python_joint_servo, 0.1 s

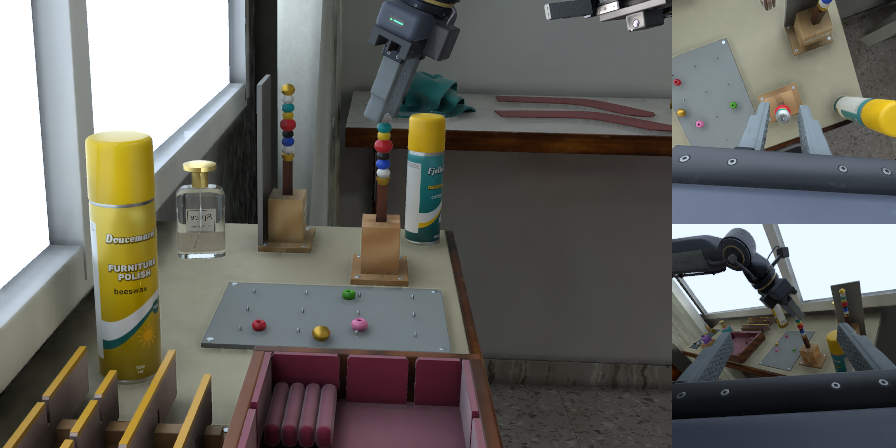R joints 76 -3 -6 140 64 93 39, 278 -301 310, 84 54 -7, 50 -82 -28, 110. L joints -21 59 34 74 121 -60 44, 532 -142 197, 31 -15 -94, -44 -90 0, 30. Torso joints 498. Camera 561 888 374, 2 -96 -29, -100 -3 2
right.servo_j([1.320, -0.054, -0.097, 2.439, 1.124, 1.625, 0.678])
right.gripper.move(0.110)
left.servo_j([-0.364, 1.026, 0.586, 1.292, 2.108, -1.039, 0.771])
left.gripper.move(0.030)
torso.move(0.498)

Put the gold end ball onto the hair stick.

left.servo_j([-0.357, 1.000, 0.587, 1.343, 2.109, -1.029, 0.798])
